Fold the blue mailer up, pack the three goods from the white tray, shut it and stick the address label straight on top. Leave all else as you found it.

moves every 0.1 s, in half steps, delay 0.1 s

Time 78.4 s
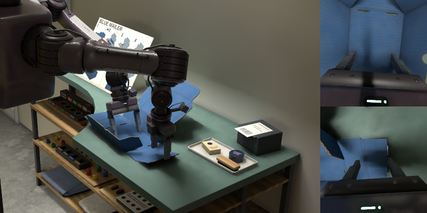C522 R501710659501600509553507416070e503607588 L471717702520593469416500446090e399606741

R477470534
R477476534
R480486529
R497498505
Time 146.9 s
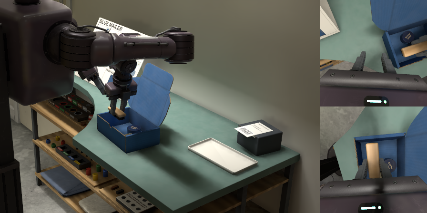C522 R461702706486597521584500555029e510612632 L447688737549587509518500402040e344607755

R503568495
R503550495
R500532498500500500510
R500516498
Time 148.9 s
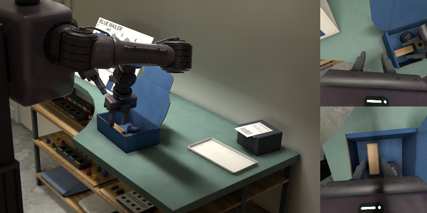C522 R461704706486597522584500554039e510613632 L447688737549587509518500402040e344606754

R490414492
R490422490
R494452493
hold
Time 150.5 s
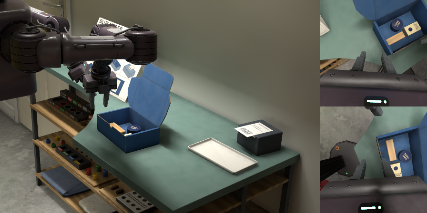C522 R446686695491597523592499539039e486605614 L440687730550586500501500400040e344606765

hold
hold
hold
hold
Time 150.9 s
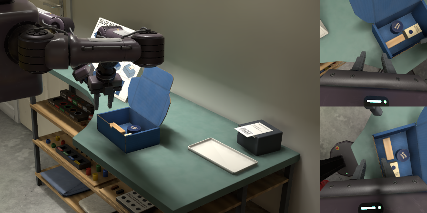C522 R448686695490597524592500539039e487605614 L442688729550587500501500400040e343606764

hold
hold
hold
R532482470511512502497 L500486502500504502496
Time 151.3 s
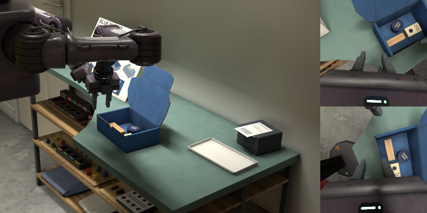C522 R448687695490597523592500540039e487605614 L441688730550587500501500400040e343606764

R563466444523524503500 L502472508500510502500
R582460428528530504500 L506464507501512504500
R584460427528530506500 L508464506501512504500
R581460434528528506500e472496344 L506468509501512504500
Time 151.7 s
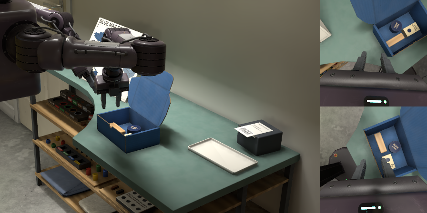C522 R461680684494591540597497522036e488606581 L442682732548588497494500400036e343604764

R580462436526528504500 L505470513501512504500
R580462436526530504500 L505470513501512504500
R580462436528528506500 L507468513499514504500
R576460456526518506500 L516474515497520507500
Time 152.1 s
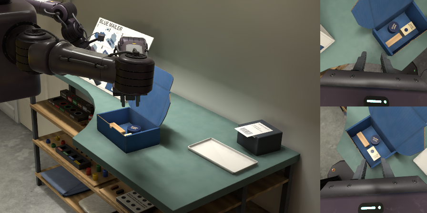C522 R479671669502581558600498500036e474605551 L444676734545589493484500401036e344602764

R570464484521502510500 L529480518494528508500
R564468526516480515500 L548494528486542511500e571482504
R555470561512462518500 L561504535479552515500
R547472571512456518500 L565506532478552513500e624472488
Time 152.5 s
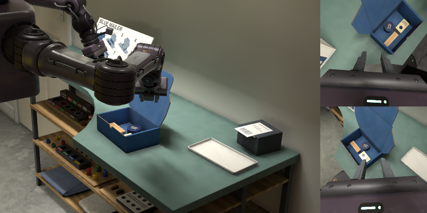C522 R495663671487570570599509510036e476605553 L454673740531591472454488412036e359598765

R540474565510460516500 L557506526480548511500e633460471
R531472556509462514500e545482607 L549500524482544510500e645454452
R526472549511466512500e537470608 L542498521484540510500e650464430
R527476545509470512500e526464613 L540500522485536507500e653488409
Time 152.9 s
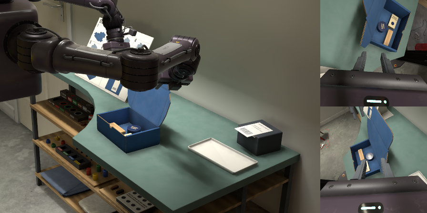C522 R504658683461563568592517536036e486601574 L465674745511587453432472432036e388590755

R529480545507472513500e518466623 L544500521487534505500e646520394
R520484534506478507500e508476597 L535494510490526502500e602532417
R507490515 L514492499
hold
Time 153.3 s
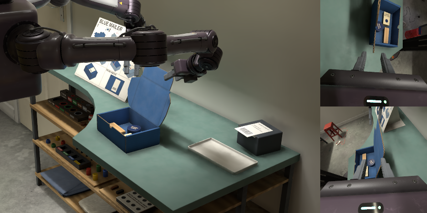C522 R510655691445556562582521554036e488596592 L474674749496583445420464452036e408592739

hold
hold
hold
L498502500500500502500
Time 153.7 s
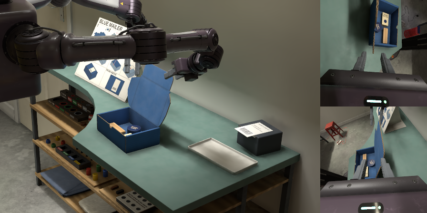C522 R509654691446556562582520553036e488596591 L473673748497583445420465451036e408592739

R497502503
R494502501
R494500501
hold
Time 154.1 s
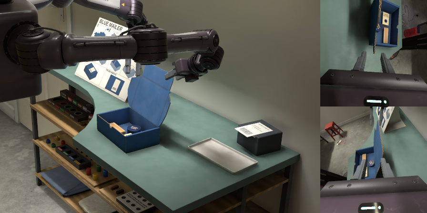C522 R509655692445556562582521553036e489596592 L474674748496583445420464451036e408592739

hold
hold
L491524490500502502496
L489548480500502502486
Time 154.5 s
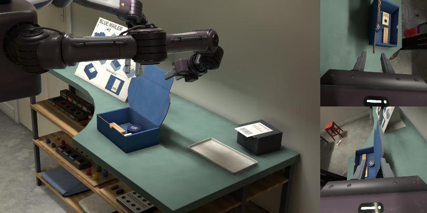C522 R509655692446556562582521553036e489596592 L473676748495583445420464452036e409593739

L491550471
L494538473500500500464
L494522483
hold
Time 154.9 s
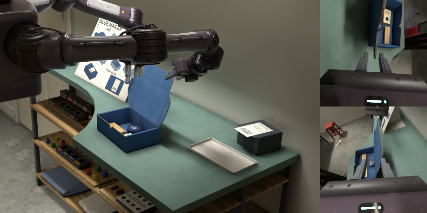C522 R509655692446556562582521553036e489596592 L472685743494583445420463452005e408597740

hold
L493498497
R494502501 L491498496504500493500
R489506507499502502497 L486496493509500486500
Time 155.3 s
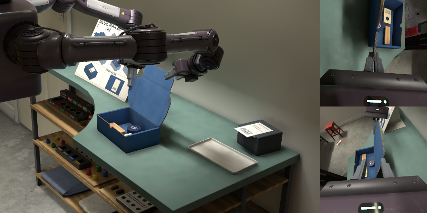C522 R509655692446556562582521553036e489596592 L472685743495584445420464452002e406596742

R486508509 L484496491510500483500
R484510512500500500500 L484496491510500483500
R480516519
R473524525 L495498497
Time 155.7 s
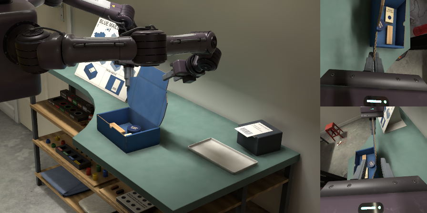C522 R506658695445556562582522553033e489598593 L470684741506588453416478450002e395593751

R473526527500500500489
R477520524500500500467 L497498497500500498500
R484510512
hold
